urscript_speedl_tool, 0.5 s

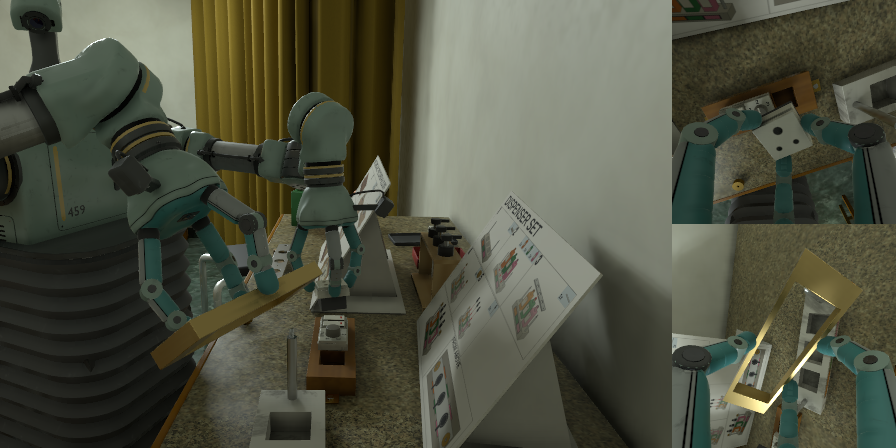R -88 184 426, 55 77 -33, -69 64 34, 65, tips 0 -39 147, 32 27 149, -32 27 149. L -4 282 718, 8 99 -12, 18 -13 -97, 47, tips 0 27 145, 29 -17 146, -29 -17 146. Base. Camera 430, 0 25 97, 100 -1 0

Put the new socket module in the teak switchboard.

speedl(in_tool([0.001, 0.000, 0.000, 0.00, 0.00, 0.00]), a=5) # right
rq_move(165) # right
set_thumb([0.000, 0.000, 0.000]) # right
set_index([0.000, 0.000, 0.000]) # right
set_middle([0.000, 0.000, 0.000]) # right
speedl(in_tool([-0.003, 0.016, 0.097, 0.18, -0.11, 0.32]), a=5) # left
rq_move(198) # left
set_thumb([0.000, 0.000, 0.000]) # left
set_index([0.000, 0.000, 0.000]) # left
set_middle([0.000, 0.000, 0.000]) # left
set_base([0.000, 0.000, 0.000])
